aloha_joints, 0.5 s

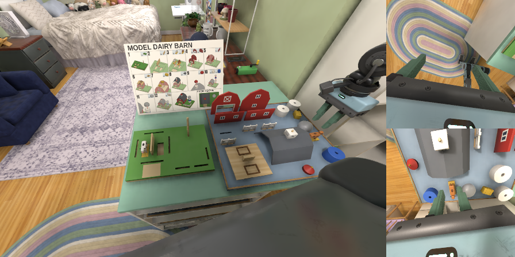R joints 116 95 -83 108 -88 95 -74, 371 -544 129, -1 1 -100, 100 -6 -1, 29. L joints 150 78 -105 119 103 -100 41, 403 397 205, 0 0 -100, 0 -100 0, 110. Torso joints 379. Base. Head -18 50. Camera 197 -24 477, 61 -20 -76, -31 -95 0
[2.612, 1.365, -1.835, 2.070, 1.793, -1.747, 0.711, 1.00, 2.031, 1.662, -1.446, 1.889, -1.531, 1.653, -1.286, 0.26, 0.379, 0.000, 0.000, 0.000, -0.314, 0.871]

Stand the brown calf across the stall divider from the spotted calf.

[2.613, 1.365, -1.834, 2.070, 1.793, -1.748, 0.712, 1.00, 2.021, 1.696, -1.582, 1.821, -1.574, 1.515, -1.320, 0.26, 0.379, 0.000, 0.000, 0.000, -0.314, 0.872]
